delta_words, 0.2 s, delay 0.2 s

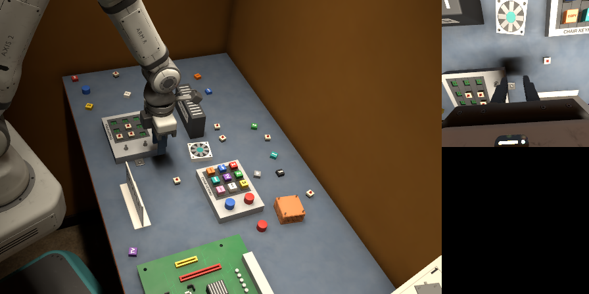R -64 809 784, -1 100 0, 40 0 -91, 30. Camera 880, 8 71 70, 99 -12 0

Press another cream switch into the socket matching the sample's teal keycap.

R right 59 down 15 near 49 tipaway 0
